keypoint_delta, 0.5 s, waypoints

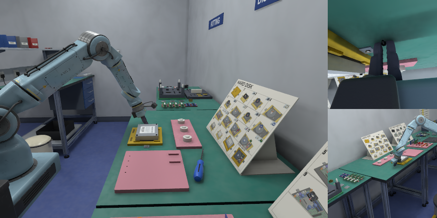R -99 384 1001, 39 92 -2, 4 0 100, 7. Base. Camera 1219, 0 29 96, 100 0 0

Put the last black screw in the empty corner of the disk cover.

R486508500524488496524488505
